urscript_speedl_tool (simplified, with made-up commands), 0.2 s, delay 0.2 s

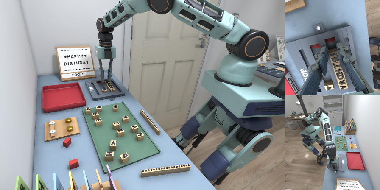R -174 385 858, -1 100 -1, 88 1 47, 23. Base. Camera 427, 4 48 87, 100 -9 0

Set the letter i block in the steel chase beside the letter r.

speedl(in_tool([0.000, 0.000, 0.000, 0.00, 0.00, 0.00]), a=5)
rq_move(185)
set_base([0.000, 0.000, 0.00])
